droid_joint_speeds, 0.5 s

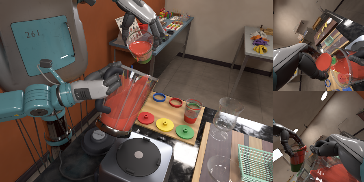R joints 34 32 -55 104 71 2 58, 465 24 393, 0 100 6, 98 -1 18, 0, tips 45 53 117, 21 40 66, 5 40 64. L joints 118 16 -104 96 82 -102 98, 465 112 460, -11 21 -97, -88 -47 0, 66, tips 15 -6 124, 21 -87 125, 5 -87 125. Torso joints 569. Base. Camera 793 -310 651, -51 65 -56, 76 64 5

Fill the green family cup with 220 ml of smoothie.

[0.01, 0.01, -0.03, -0.01, 0.00, 0.03, 0.01, 1.00, 0.000, 0.000, 0.000, 0.000, 0.000, 0.000, 0.000, 0.000, 0.000, 0.05, -0.05, -0.09, -0.04, 0.06, 0.04, -0.02, 0.47, 0.000, 0.000, 0.000, 0.000, 0.000, 0.000, 0.000, 0.000, 0.000, 0.003, 0.000, 0.000, 0.000]
